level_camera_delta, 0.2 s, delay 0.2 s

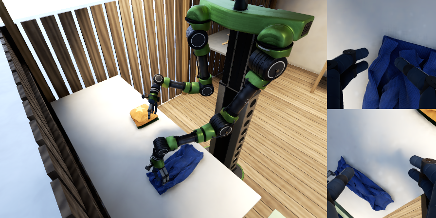R -133 934 1006, -15 92 -37, 23 40 89, 88, tips 0 -54 146, 12 52 147, -12 52 147. L -70 1058 585, 15 86 -49, -65 46 60, 42, tips 0 30 146, 12 -29 147, -12 -29 146. Base. Camera 1134, -4 66 75, 100 5 0

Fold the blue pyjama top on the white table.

R515506461502475518464t500520500i500481500m500481500 L524457520507513522501t500500500i500500500m500500500 B500500500
